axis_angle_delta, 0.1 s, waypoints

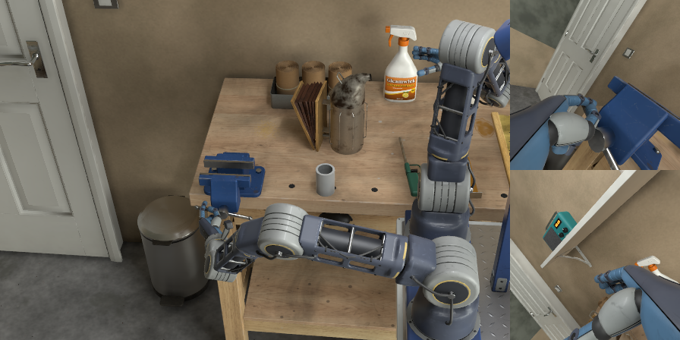R 262 -466 1263, 100 8 0, 8 -99 8, 81, tips 13 -10 103, 18 89 104, 3 90 105, -11 90 102. L 771 -201 935, -33 -93 -14, -94 33 4, 0, tips 28 -66 80, 26 -93 102, 4 -34 54, -8 -32 49. Camera 385 1241 2328, 15 -75 -64, -99 -14 -6

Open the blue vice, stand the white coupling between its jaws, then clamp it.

right position: 0.0 0.0 0.0; rotation: -0.47 -0.88 -0.07 0.1
left position: -0.1 0.0 -2.5; rotation: 0.00 0.73 0.68 0.5; thumb: 0.0 -0.1 0.0; index: -0.1 0.0 0.0; middle: 0.0 0.0 0.0; ring: 0.0 0.0 0.0
